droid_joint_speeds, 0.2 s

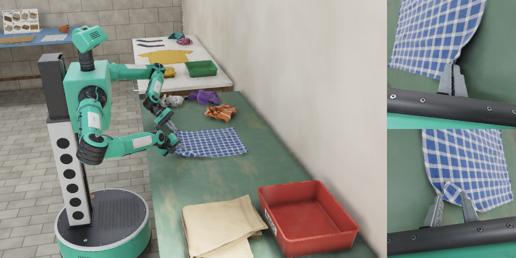R joints 62 88 -87 135 -126 25 -39, 468 -293 43, 58 49 -65, 74 0 67, 31. L joints 79 28 -104 129 20 -63 17, 480 -45 33, 58 -51 -64, -74 1 -67, 2. Torso joints 546. Base. Camera 289 -1908 968, 14 88 -45, 98 -17 -3

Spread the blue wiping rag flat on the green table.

[0.04, 0.21, 0.05, 0.09, 0.33, -0.02, -0.29, 0.72, 0.00, 0.00, 0.00, 0.00, 0.00, 0.00, 0.00, 0.99, 0.000, 0.000, 0.000, 0.00]
